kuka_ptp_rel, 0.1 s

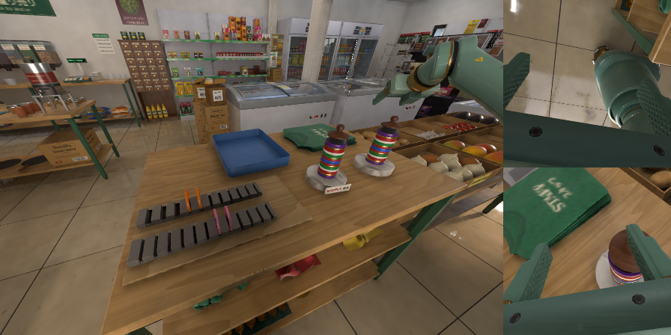R joints 132 69 -95 56 -127 72 -4, 641 -696 285, 69 -39 -61, -48 -87 1, 77. L joints 169 68 -130 109 163 -129 83, 433 379 229, -1 0 -100, 0 -100 0, 110. Torso joints 190. Base. Head -20 34. Camera 220 -29 420, 78 -28 -56, -34 -94 0

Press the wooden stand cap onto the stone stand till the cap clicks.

R: PTP_REL {A1 0.03, A2 -1.00, A3 0.04, A4 -0.70, A5 -0.18, A6 0.26, A7 0.19}
R: GRIP(78.8)
